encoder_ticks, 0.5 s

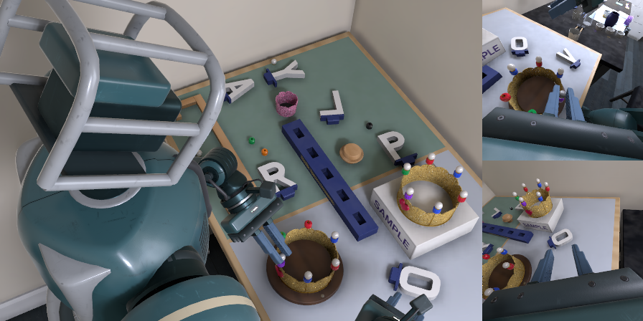R joints -5 54 -14 131 -143 48 16, 438 -219 142, 71 38 -59, 46 -89 -1, 36. L joints -10 14 -30 135 -146 73 -30, 294 -17 114, 29 -74 -61, -94 -35 -1, 13. Torso joints 441. Base. Camera -2 -488 1145, 25 55 -80, 90 -43 -1
1987,2657,1892,3535,422,2592,2235,36,1932,2210,1704,3584,389,2881,1702,13,441,0,0,2048

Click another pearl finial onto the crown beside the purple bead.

1987,2657,1892,3534,422,2592,2235,36,1925,2214,1703,3572,390,2864,1693,0,441,0,0,2048
